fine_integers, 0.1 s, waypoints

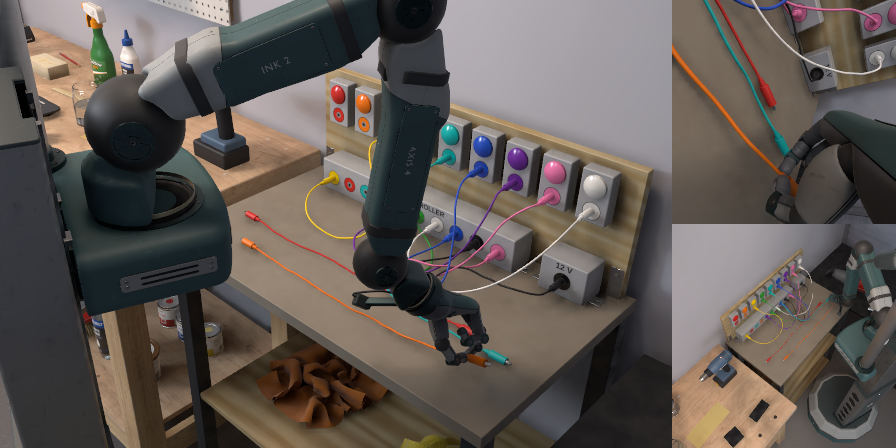R 481 -122 890, 14 -45 -88, 95 30 0, 0, tips 17 38 106, 19 54 108, 6 44 65. Base. Camera -62 -852 1656, 35 79 -51, 91 -41 -1
48099,-12190,88976,16078,21916,-4060,0,1704,3751,10594,1876,5427,10789,644,4412,6541,0,0,0

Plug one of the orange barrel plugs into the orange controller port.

48123,-12153,89067,16052,21964,-4000,54,1770,4217,10385,1947,4958,10484,642,4411,6337,14,0,-5
